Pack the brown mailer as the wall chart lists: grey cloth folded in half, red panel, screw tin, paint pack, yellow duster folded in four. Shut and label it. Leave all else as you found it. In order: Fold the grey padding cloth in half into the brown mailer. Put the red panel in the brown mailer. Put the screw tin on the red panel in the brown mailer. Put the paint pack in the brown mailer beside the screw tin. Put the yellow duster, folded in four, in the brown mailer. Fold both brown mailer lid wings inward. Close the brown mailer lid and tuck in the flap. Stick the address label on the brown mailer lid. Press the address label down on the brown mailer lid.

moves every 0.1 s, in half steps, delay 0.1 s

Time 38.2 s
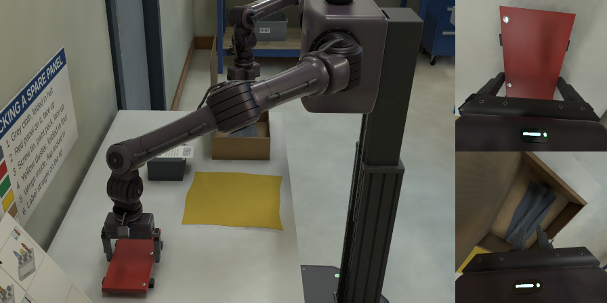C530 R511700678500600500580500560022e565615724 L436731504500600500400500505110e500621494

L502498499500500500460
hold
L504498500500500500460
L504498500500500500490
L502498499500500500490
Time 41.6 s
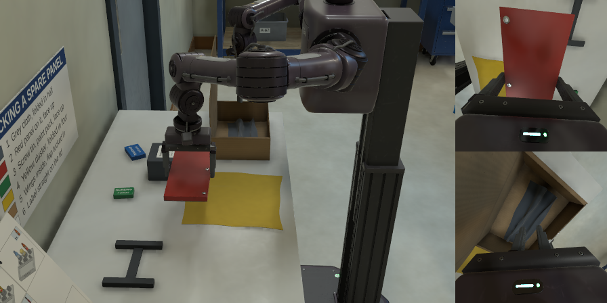C530 R511700678500600500580500560022e565615724 L471691539500600500400500505105e512599482

B487482500
B480473500
B475465500
B470458500
B466453500
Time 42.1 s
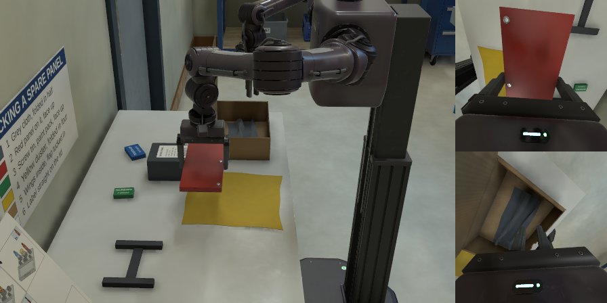C530 R521700691500600500580500560022e574616735 L482691551500600500400500505105e521599492

B464450500
B463448501
B463448501
B464450500
B467454499
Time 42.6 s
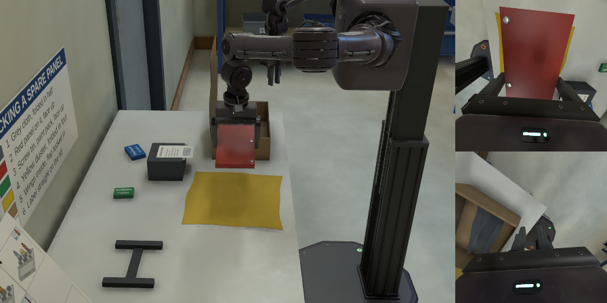C530 R545700721500600500580500560022e599615767 L506690582500600500400500505105e547599524

B470459500
B475465500
B480472500
B486481500
B493490501
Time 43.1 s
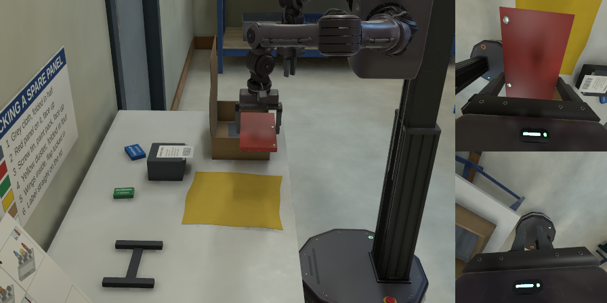C530 R559701738500600500580500560022e611615782 L519690599500600500400500505105e559599540

hold
hold
hold
hold
hold
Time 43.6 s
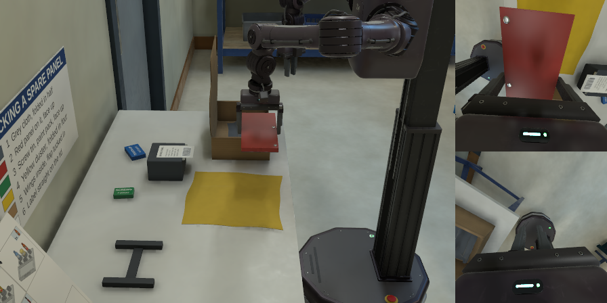C530 R559700738500600500580500561022e613615785 L520691599500600500400500505105e561599542

hold
hold
hold
hold
L502498499
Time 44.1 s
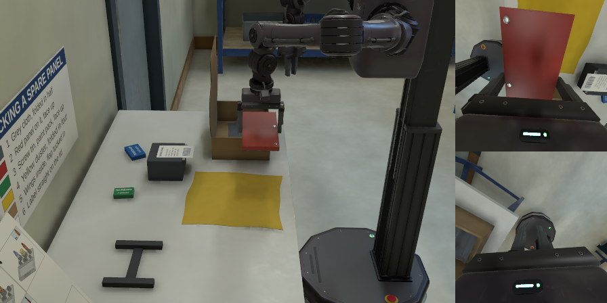C530 R559700739500600500580500561022e613615785 L520691599500600500400500505105e561599542

L500500513
L497504539
L490510567
L486514585
L485514594
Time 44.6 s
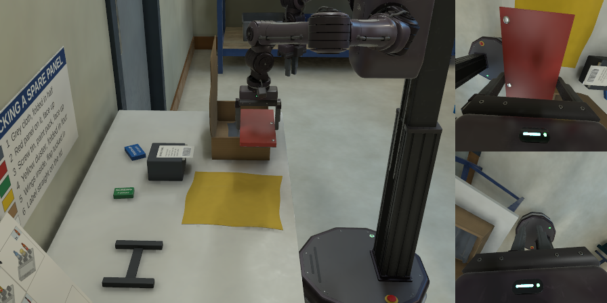C530 R559700738500600500580500561022e613615785 L518693613500600500400500505105e552599552

L485514596e444502583
L486514596e451504586
L486514596e457508590
L485516594
L485514594
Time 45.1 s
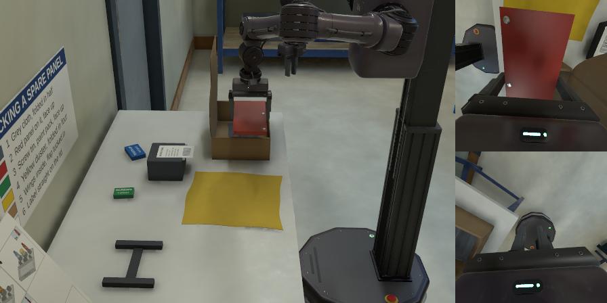C530 R559701739500600500580500561022e613615785 L513698640500600500400500505105e539601576

L487516593
L486516591
L486522582
L489530570
L492542553
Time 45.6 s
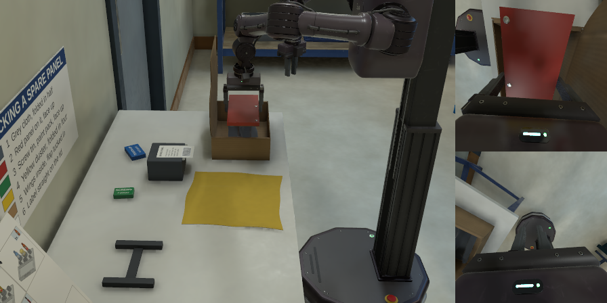C530 R559701739500600500580500560022e613615785 L510703663500600500400500505105e536606596

L495554536e501534553
L498564519e501536539
L500572504e502544528
L502572499e504546522
L501564497e506538522
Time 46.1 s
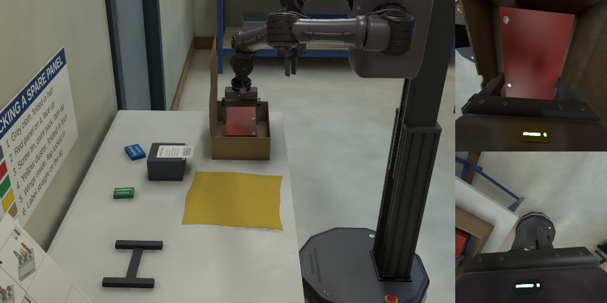C530 R559700739500600500580500561022e613615785 L509723670500600500400500505105e536619610

L501550497e506534517
L502536499e505528515
L504526498
L504514498
L503506496500500500510
